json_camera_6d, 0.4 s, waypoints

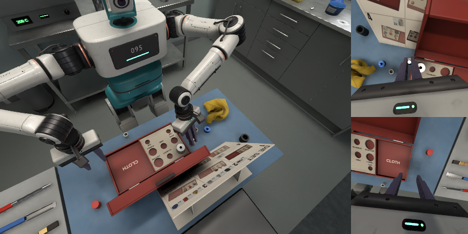R -306 173 616, -2 55 83, -83 46 -33, 50. L 81 109 735, 25 70 67, -63 64 -44, 12. Base. Camera 783, 2 -55 -83
{"right": {"position": [-0.306, 0.173, 0.616], "rotation": [0.562, 0.696, -0.447, -0.827, 0.459, -0.325], "gripper": 0.050}, "left": {"position": [0.081, 0.109, 0.735], "rotation": [0.737, 0.311, -0.600, -0.627, 0.645, -0.436], "gripper": 0.012}, "base": [0.000, 0.000, 0.000]}

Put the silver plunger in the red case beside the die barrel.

{"right": {"position": [-0.306, 0.173, 0.616], "rotation": [0.562, 0.696, -0.447, -0.827, 0.461, -0.322], "gripper": 0.050}, "left": {"position": [-0.015, 0.144, 0.723], "rotation": [0.737, 0.312, -0.600, -0.629, 0.641, -0.439], "gripper": 0.000}, "base": [0.000, 0.000, 0.000]}
